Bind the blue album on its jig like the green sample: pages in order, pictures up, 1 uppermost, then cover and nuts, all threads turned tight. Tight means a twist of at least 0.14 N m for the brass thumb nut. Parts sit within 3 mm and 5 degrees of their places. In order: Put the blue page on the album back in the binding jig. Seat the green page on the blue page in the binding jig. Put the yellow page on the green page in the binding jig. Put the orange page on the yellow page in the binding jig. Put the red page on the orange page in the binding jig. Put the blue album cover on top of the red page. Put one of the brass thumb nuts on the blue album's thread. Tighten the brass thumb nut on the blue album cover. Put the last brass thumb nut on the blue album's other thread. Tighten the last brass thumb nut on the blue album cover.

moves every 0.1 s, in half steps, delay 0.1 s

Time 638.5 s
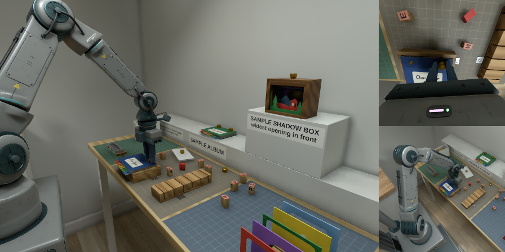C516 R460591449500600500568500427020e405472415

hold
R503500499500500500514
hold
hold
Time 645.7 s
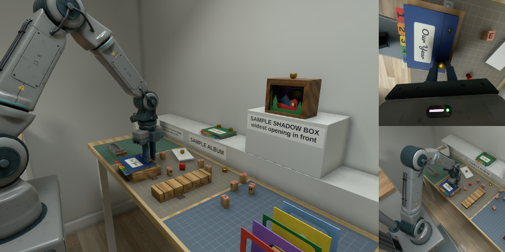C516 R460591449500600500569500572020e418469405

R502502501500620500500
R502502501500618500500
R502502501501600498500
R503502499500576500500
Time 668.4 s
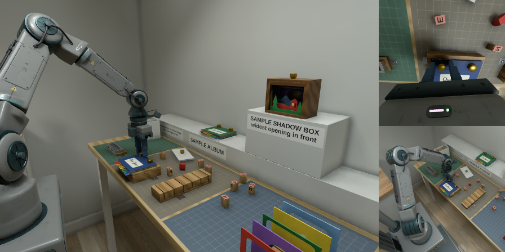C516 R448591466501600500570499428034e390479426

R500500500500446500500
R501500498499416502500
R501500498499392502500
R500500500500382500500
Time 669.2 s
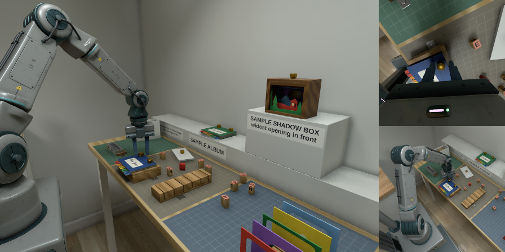C516 R448591465500600500592500540034e401474419

R498498499500380500500
R500500500500378500500
R500500500500378500500
R500500500500378500500
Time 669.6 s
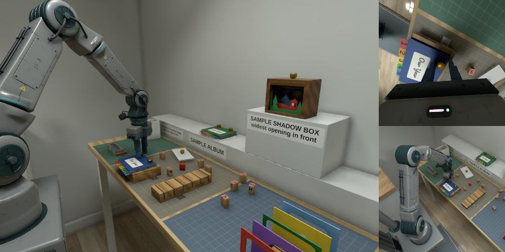C516 R448591465500600500539500592034e409472415

R501500498500380500500e527498486
R501500498500380500500
R500500500500378500500
R500500500501378498500
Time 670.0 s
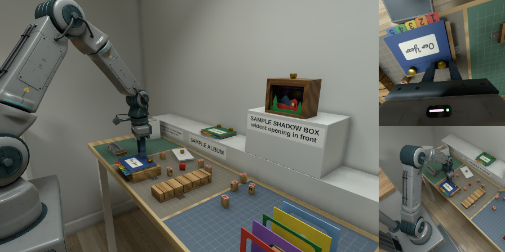C516 R449591465500600500456500590034e415472411

R500500500501378498500
R498500499500378500500
R500500500500380500500
R500500500500380500500
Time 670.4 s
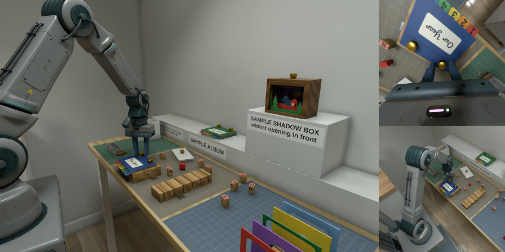C516 R449591465500600500401500513034e422472408

R500500500500378500500
R500500500500378500500
R501500498501378498500
R498500499503380499500
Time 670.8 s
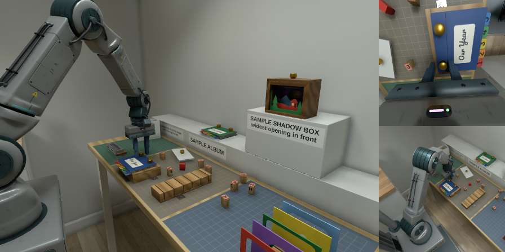C516 R449591465500600500419499441034e429473404

R498500499502380501500
R500500500500378500500
R502500501501378498500e533512485
R500500500501378498500
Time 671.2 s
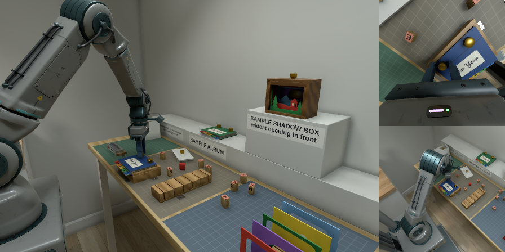C516 R449591465500600500503500400034e437475400

R501500498502380501500
R501500498502380501500
R501500498502382501500
R498500499501400498500
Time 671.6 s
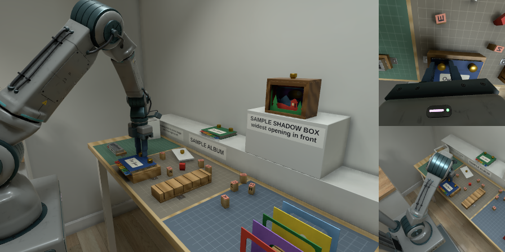C516 R449591465500600500577500437034e445478396

R500500500501424498466
R497500501500458500500
hold
R503500499500498500500
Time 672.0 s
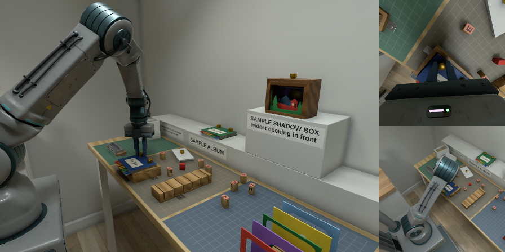C516 R449591465500600500599500486020e450481394

R503500499500504500500
R503500499500526500500
R503500499500554500500
R503500499500586500500
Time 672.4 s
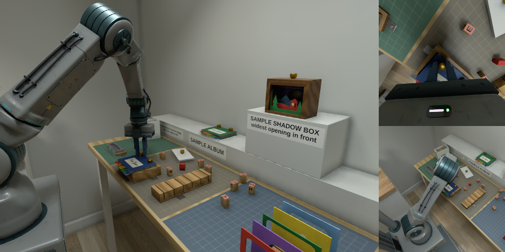C516 R449591465500600500599500483020e450481394

R503500499500610500500
R502500501499620502500
R502500501497622501500
R502500501497620501500
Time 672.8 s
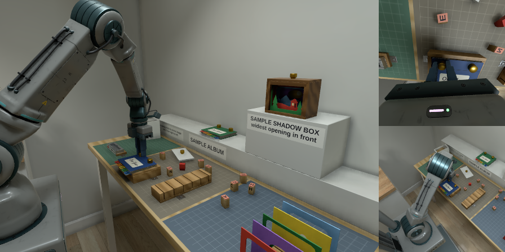C516 R449591465500600500565500424020e443477397

R502500501498620499500
R502500501500620500500
R502500501498620499500
R502500504498622499500
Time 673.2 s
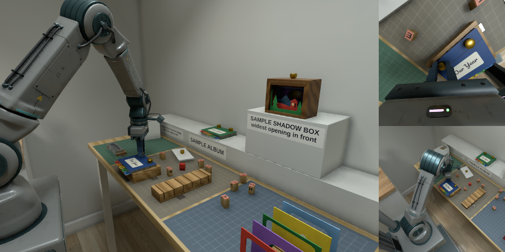C516 R449591465499600500486500401020e436474401

R502500504498622499500
R502500504500620500500
R502500504501620498500
R502500504501620498500
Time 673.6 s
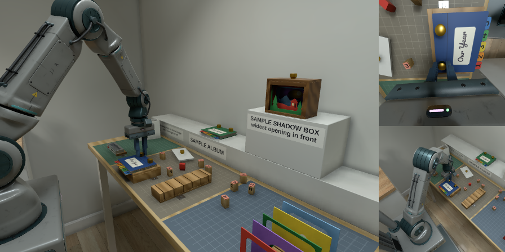C516 R449591465499600499422499437020e428473404

R504500505500620500500
R504500505500620500500
R504500505501622498500
R504500505501622498500
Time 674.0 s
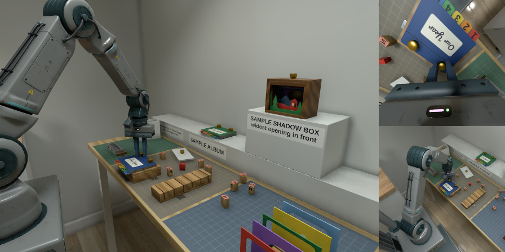C516 R448591465499600499404499526020e422472408

R504500505501620498500
R504500505501620498500
R505502503501620498500
R505502503503622499500
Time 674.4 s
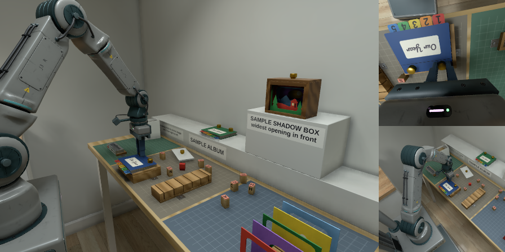C516 R448591465500600499456501590020e415472412

R505502503503622499500
R505500503501620498500
R505500503501620498500
R506500501501620498500
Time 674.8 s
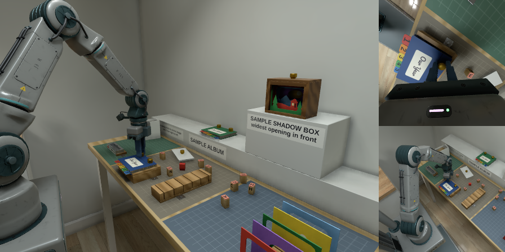C516 R448591465499600499538501592020e408473416

R505500503503622499500
R503500502501622498500
R504500505501618498500
R507500504502602497500
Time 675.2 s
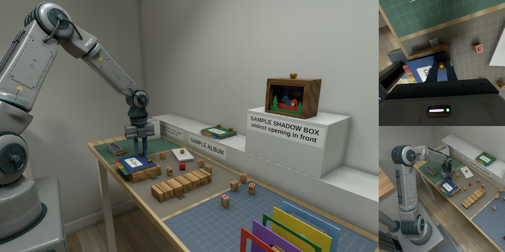C516 R448591465499600499594501533021e401474420

R507500504502578497500
R506500501501544498500
R504500500501518498500
hold
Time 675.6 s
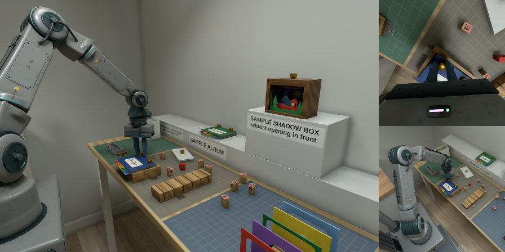C516 R448591466499600500598500479020e396476422

hold
hold
R504500500500534500500
R505500499500562500500
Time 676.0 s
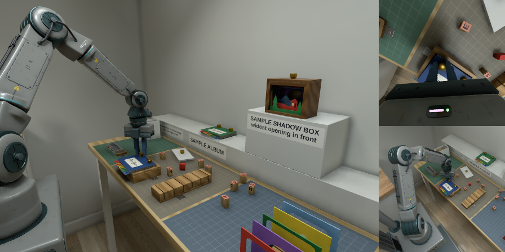C516 R448591466500600500597500478020e396476422

R505500499501552498500
hold
hold
hold
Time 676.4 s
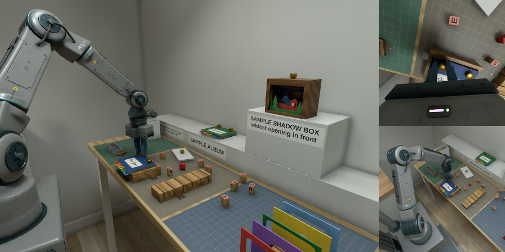C516 R448591466500600500587500451020e393478424

R504500500500502500514
hold
hold
hold
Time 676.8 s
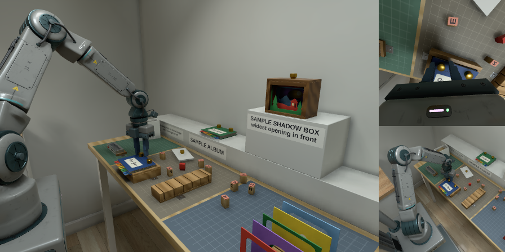C516 R448591466500600500587500450034e393478424

R498494499500492500500
R499488497498478499500
R500474500500454500500
R499458502500426500500
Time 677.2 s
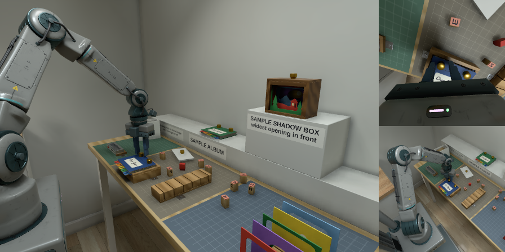C516 R448590465500600500591500459034e394477423

R500448500500406500500
R498444499500396500500
R500444500500394500500
R500442500500394500500
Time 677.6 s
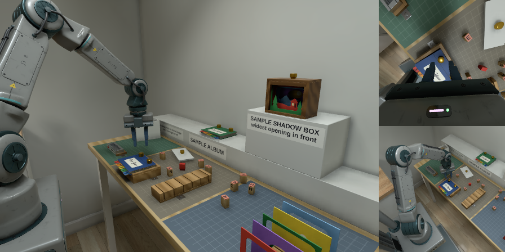C516 R448579465500600500597500525034e397471415

R499444502498396499500
R499444502498398499500
R500454500500412500500
R500464500500436500500
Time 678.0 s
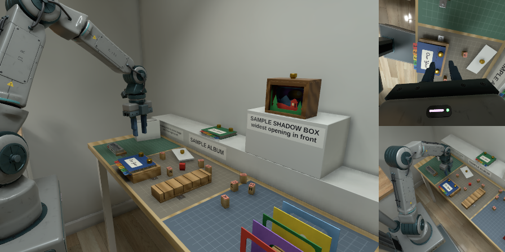C516 R448567466501600500555500583034e401465406

R500480500500464500500
R499492502499484502500
hold
hold
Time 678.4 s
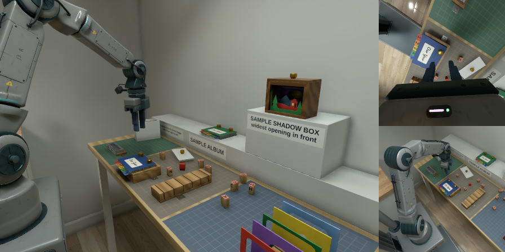C516 R448564466500600500534500594034e402464403

hold
hold
hold
hold
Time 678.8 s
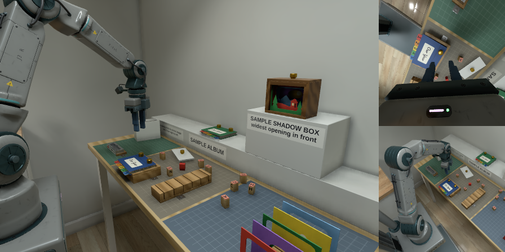C516 R448564466500600500534500594034e402464403

hold
hold
hold
hold
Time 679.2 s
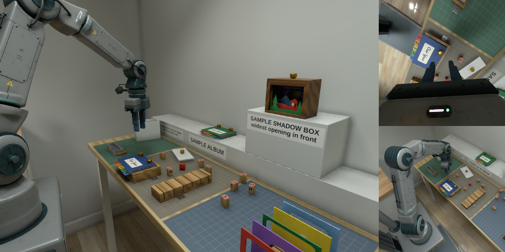C516 R448564466500600500534500594034e402464403

done
